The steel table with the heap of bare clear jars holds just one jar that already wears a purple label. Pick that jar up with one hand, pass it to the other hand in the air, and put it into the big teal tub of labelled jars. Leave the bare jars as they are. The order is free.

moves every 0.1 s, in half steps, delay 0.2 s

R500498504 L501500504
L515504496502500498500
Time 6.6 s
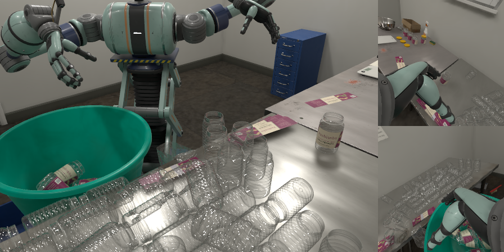C530 R424575465575566504488521403096t515488623i521606624m504606625r487607622e335584530 L559563508491565424402480495096t515512623i521394624m504394625r487393622e581546614

R500498502 L534512484508502497500
L558524469515504494500
L576532457519506490500
L587536450519506490500
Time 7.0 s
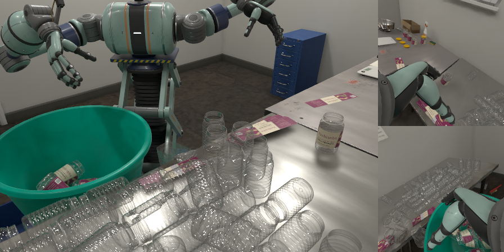C530 R424575465575566504488521403096t515488623i521606624m504606625r487607622e335584530 L566566504492569428402483495096t515512623i521394624m504394625r487393622e582545613

L589538449521504491500
L589540449522504489500
L589540447522504489500
L587542446522504489500
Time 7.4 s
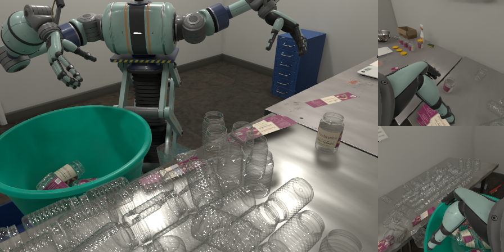C530 R424575465575566504488521403096t515488623i521606624m504606625r487607622e335584530 L584575494494580441401490497096t515512623i521394624m504394625r487393622e584544604

L583546446522506489500
L577554447520506488500
L571562448520504488500e523572398
L560572451520504488500
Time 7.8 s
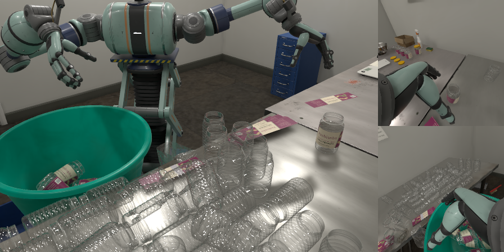C530 R424575465575566504488521403096t515488623i521606624m504606625r487607622e335584530 L602585482499589455400498500096t515512623i521394624m504394625r487393622e587548590

L548582454520504488500
L533578464515504492500
L517566476
L507540489
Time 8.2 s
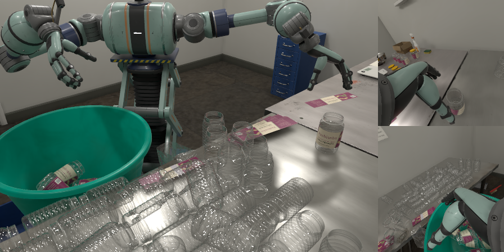C530 R424575464575566504488521403096t515488623i521606624m504606625r487607622e335584530 L613602473504595468400505503096t515512623i521394624m504394625r487393622e590561576

L502516500
hold
hold
hold
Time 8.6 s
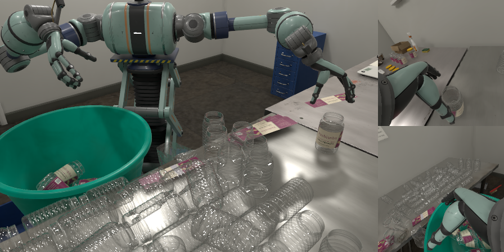C530 R424575465575566504488521403096t515488623i521606624m504606625r487607622e335584530 L614607471504595468400505503096t515512623i521394624m504394625r487393622e590564573

hold
hold
L501498508
hold
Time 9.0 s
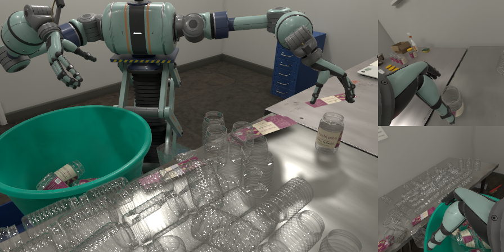C530 R424575465575566504488521403096t515488623i521606624m504606625r487607622e335584530 L614607471504595468400505503096t515512623i521394624m504394625r487393622e590564573

hold
L500502504
L502522498t500497501i500503501m500504500r500504500
L507546491498500500500t500493501i500507501m500507500r500507500
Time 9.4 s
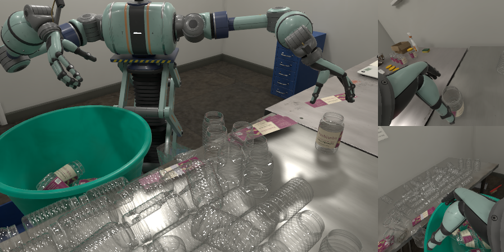C530 R424575465575566504488521403096t515488623i521606624m504606625r487607622e335584530 L614607471504595468400505503096t515512623i521394624m504394625r487393622e590564574

L510562485t500490501i500510501m500510500r500510500
L508564481t500489500i500510500m500511500r500510500
L506558485t500490500i500510500m500511500r500511500
L503544490t500490500i500510500m500511500r500511500
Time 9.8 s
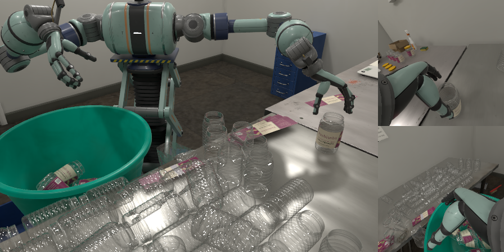C530 R424575465575566504488521403096t515488623i521606624m504606625r487607622e335584530 L615619467504595468400505503082t515502624i521405626m504404625r488404622e590570570

L502522498t500489500i500511500m500511500r500511500
Lt500498500i500511500m500499500r500511500
L501502506t500491500i500502500m500501500r500502500
Lt500482500i500505500m500503500r500499500
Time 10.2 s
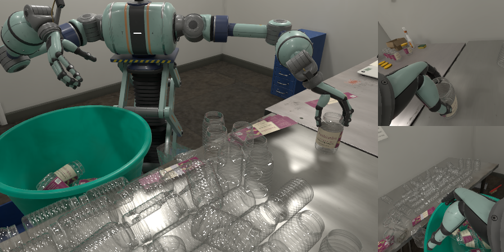C530 R424575465575566504488521403096t515488623i521606624m504606625r487607622e335584530 L616625465504595468400506503068t516496624i521414626m504413625r488418622e590574568

Lt501474498i499508500m500506499
Lt501477498i499511500
Lt500478498i499514499m500509499r500502500
L501500506
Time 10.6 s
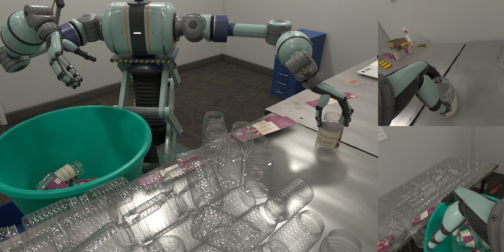C530 R424575465575566504488521403096t515488623i521606624m504606625r487607622e335584530 L615625465504595468400506503065t516491624i521412625m504412625r487416622e590575567

hold
hold
L503480506
L503456506
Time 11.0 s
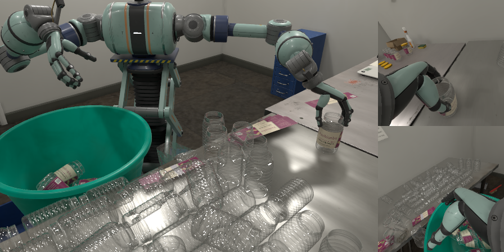C530 R424575465575566504488521403096t515488623i521606624m504606625r487607622e335584530 L615625465504595468400506503063t516491624i521414625m504413625r487418622e590575567

L503422508r500503500
L501402510
L495390509498504504500
L487392508493510509500
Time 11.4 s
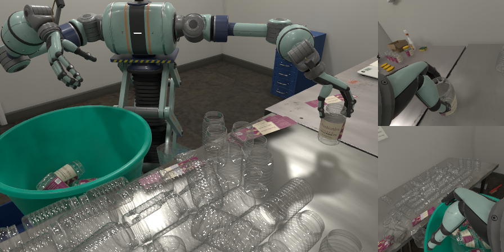C530 R424575465575566504488521403096t515488623i521606624m504606625r487607622e335584530 L616611465504595468400506503063t515491624i521414625m504413625r487418622e590573568

L471400508488516515500
L451410508486520518500
L429428505485522520500
R502498502 L413450503483524520500
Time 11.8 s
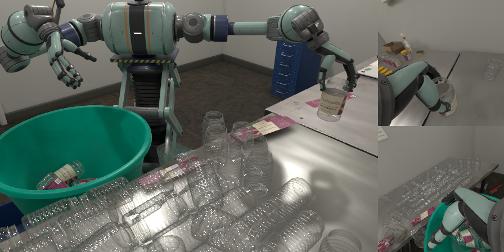C530 R424575465575566504488521403096t515488623i521606624m504606625r487607622e335584530 L609589465492592461401496513063t515491624i521414625m504413625r487419622e590570569

R510498497495498507500 L401474502483524520500
R521498493492498515500 L397490501483524522500
R532498488489496521500 L395502499483524522500
R536498484487494525500 L395508499485522522500
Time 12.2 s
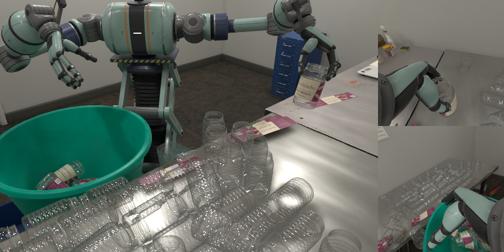C530 R426575463572570503488517402096t515488623i521606624m504606625r487607622e337582528 L587582463471584454406484530063t515491624i521414625m504413625r487419622e590564574

R538498483487494527500 L394510497485524522500
R538498483487496527500 L394510497483524522500
R538498485487496527500 L396510497483524522500
R538500487487494527500 L394510497483522522500
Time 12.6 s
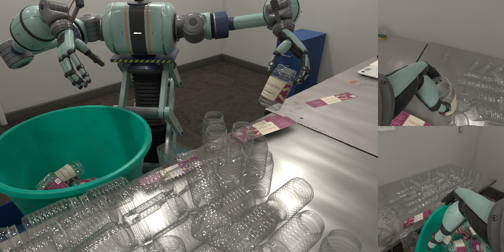C530 R433575459558582499489506401096t515488623i521606624m504606625r487607622e345576522 L564583460451573452416475548063t515491624i521414625m504413625r487419622e590561576

R538500485487494527500 L394510495483522522500
R536500484487496527500 L394510493483524522500
R530498488487496521500 L396508493483524522500
R523500493490496517500 L394508495485522522500
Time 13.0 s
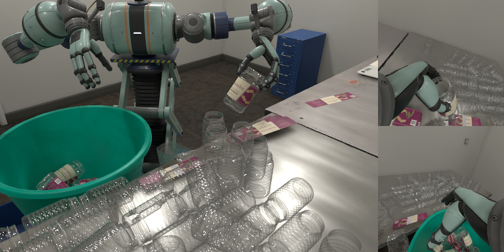C530 R440576455541591492493495400096t515488623i521606624m504606625r487607622e355570517 L540584458433558454429469564063t515491624i521414625m504413625r487419622e590565573

R513500496 L392506495485522522500
L394506493483524522500
L394508491483524522500
L394508491483522522500
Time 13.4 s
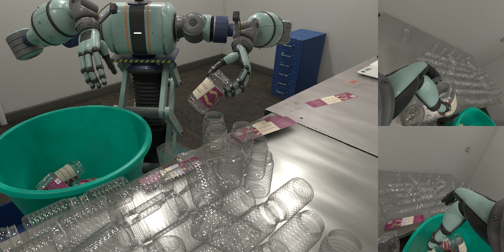C530 R443576453534593489496490401096t515488623i521606624m504606625r487607622e358568516 L517585456418541461447467578063t515491624i521414625m504413625r487419622e588577563

L392508493483522522500
L394508493483522520500
L392508491483522520500
L393506489485522522500
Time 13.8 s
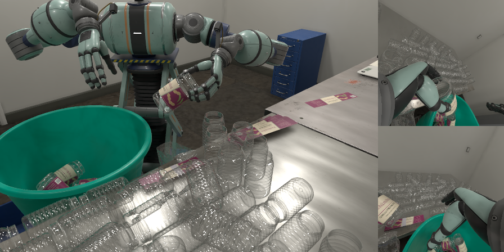C530 R443576453534593489495490401096t515488623i521606624m504606625r487607622e358568516 L493587454407524472465470589063t515491624i521414625m504413625r487419622e581595550

L392506491485522522500
L398506491485520520500
L416504494490512513500
L438502496
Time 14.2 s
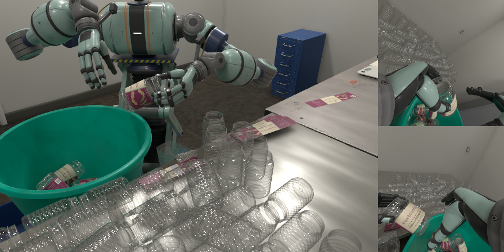C530 R443576453534593489495490401096t515488623i521606624m504606625r487607622e358568516 L470588451401507486484476596063t515491624i521414625m504413625r487419622e567610538

L468500502
hold
L501498504
R501498504 L502498502
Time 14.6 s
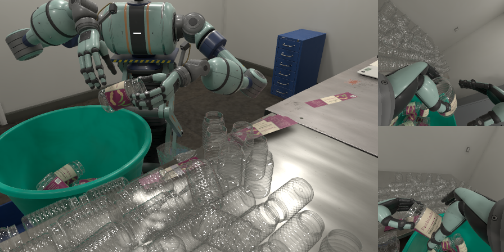C530 R443576453534593489495490401096t515488623i521606624m504606625r487607622e358568516 L461588451401505487487478597063t515491624i521414625m504413625r487419622e561615534

hold
hold
R501496506
hold
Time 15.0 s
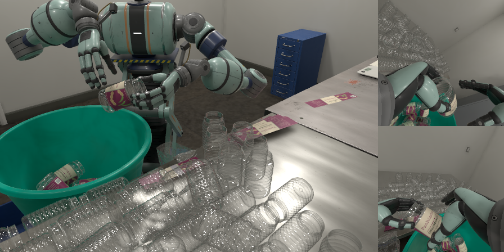C530 R443576453534593489495490401096t515488623i521606624m504606625r487607622e358568516 L461588451401505487486478596063t515491624i521414625m504413625r487419622e561615534

hold
hold
hold
Re498488502
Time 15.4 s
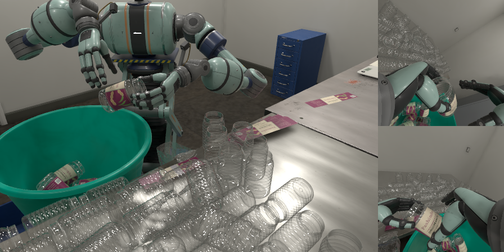C530 R443576454534593489495490401096t515488623i521606624m504606625r487607622e358568516 L461588451401505487486478596063t515491624i521414625m504413625r487419622e561615534

Re491464507
Re489452511
Re493452511
Re497450512
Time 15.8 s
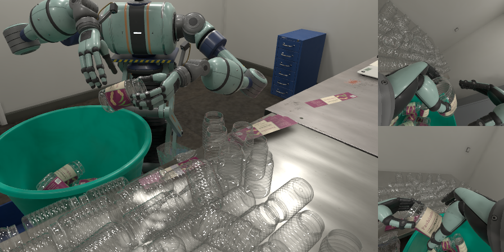C530 R443576454534593489496490401096t515488623i521606624m504606625r487607622e356560517 L461588451401505487486478597063t515491624i521414625m504413625r487419622e561615534

Re499452512
Re503456510
hold
R500496504e508492499
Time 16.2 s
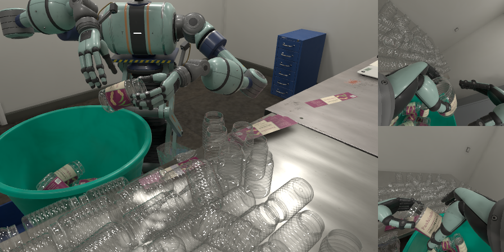C530 R443576454534593489496490401096t515488623i521606624m504606625r487607622e354549521 L461588451401505487486478596063t515491624i521414625m504413625r487419622e561615534

hold
hold
hold
R510522497500500498500t500501500i500499500m500499500r500499500
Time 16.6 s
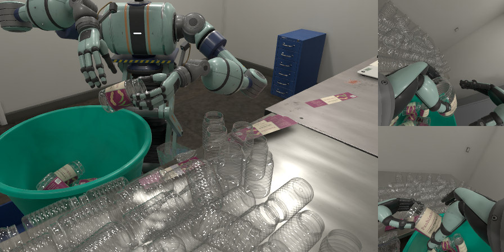C530 R443576454534593489496490401096t515488623i521606624m504606625r487607622e354546522 L461588451401505487486477596063t515491624i521414625m504413625r487419622e561615534

R519546492500498496500t500504501i500496501m500496500r500496500
R526564489500496496500t500507501i500493501m500493500r500493500
R526564489499496496500t500509501i500491501m500490500r500491500
R523556495t500510500i500490500m500489500r500490500
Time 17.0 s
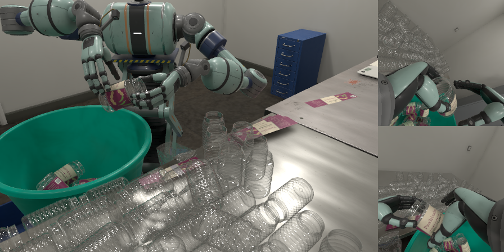C530 R447584452536593490497490401095t515492624i521601625m504602625r488602622e355551520 L461588451401505487486478596063t515491624i521414625m504413625r487419622e561615534

R518542498500498498500t500511500i500490500m500489500r500489500
R512522501t500511500i500490500m500489500r500489500
Rt500511500i500490500m500489500r500489500
Rt500501500i500489500m500489500r500489500
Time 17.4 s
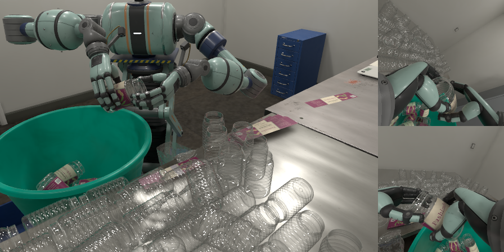C530 R451594450538592491498491400069t515504624i521588626m504589625r488589622e357556518 L461588451401505487486478596063t515491624i521414625m504413625r487419622e561615534

Ri500489500m500489500r500489500
Rt500502500i500500499m500501500r500500499
Rt500514500i500499499m500501499r500499500
Rt500524499i500496499m500500499r500499500
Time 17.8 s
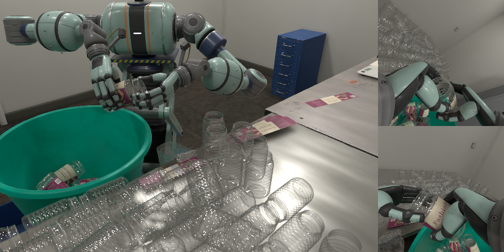C530 R450594450538592491498490400061t515503624i521579626m504579626r487580622e357556518 L461588451401505487487478597063t515492624i521414625m504413625r487419622e561615534

Rt501526498i500490500m500495499r500498500
Rt501523498m500494499
Rt501523497i500487499m500492499r500497499
hold
